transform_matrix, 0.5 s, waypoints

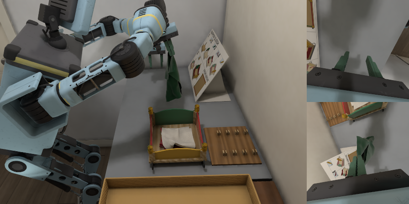R 603 7 1087, 29 -7 -95, -93 22 -30, 2. L 570 240 922, -1 0 -100, -98 22 0, 51. Base. Camera 351 -964 1527, 12 81 -58, 98 -20 -7
right matrix: -0.231 -0.929 0.290 0.603 -0.973 0.220 -0.070 0.007 0.001 -0.299 -0.954 1.087; gripper: 0.002
left matrix: -0.222 -0.975 -0.005 0.570 -0.975 0.222 -0.002 0.240 0.003 0.005 -1.000 0.922; gripper: 0.051
base: 0.000 0.000 0.000

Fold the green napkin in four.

right matrix: -0.222 -0.950 0.221 0.530 -0.975 0.216 -0.050 0.030 0.000 -0.227 -0.974 1.101; gripper: 0.004
left matrix: -0.222 -0.975 -0.005 0.571 -0.975 0.222 -0.002 0.240 0.003 0.005 -1.000 0.921
